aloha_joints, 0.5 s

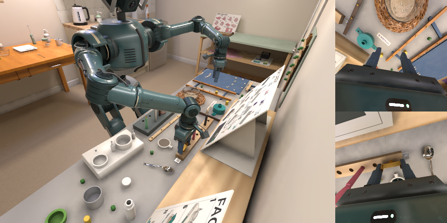R joints 89 32 -107 80 -88 72 -132, 526 -175 47, -1 0 -100, 0 -100 0, 50. L joints 112 63 -115 105 -82 82 70, 442 323 163, 1 -1 -100, -50 86 -1, 54. Torso joints 364. Base. Camera 741 -650 605, -44 68 -59, 82 57 4
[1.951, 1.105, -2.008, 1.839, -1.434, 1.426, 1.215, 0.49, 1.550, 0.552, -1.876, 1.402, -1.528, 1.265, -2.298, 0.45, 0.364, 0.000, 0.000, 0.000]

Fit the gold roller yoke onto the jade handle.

[1.951, 1.105, -2.008, 1.839, -1.434, 1.426, 1.215, 0.49, 1.550, 0.551, -1.876, 1.401, -1.528, 1.265, -2.298, 0.36, 0.364, 0.000, 0.000, 0.000]
